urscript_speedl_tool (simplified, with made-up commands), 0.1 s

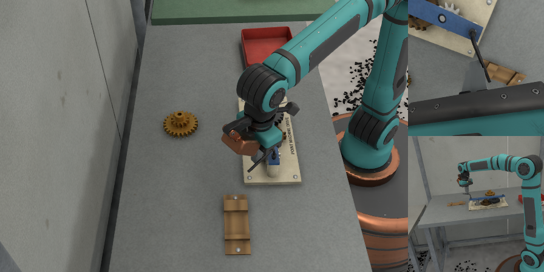R 97 856 722, 0 100 0, 58 0 -82, 0. Camera 971, -3 73 68, 100 4 0

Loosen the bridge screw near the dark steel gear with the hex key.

speedl(in_tool([0.000, -0.008, -0.003, -0.05, 0.03, 0.00]), a=5)
rq_move(254)
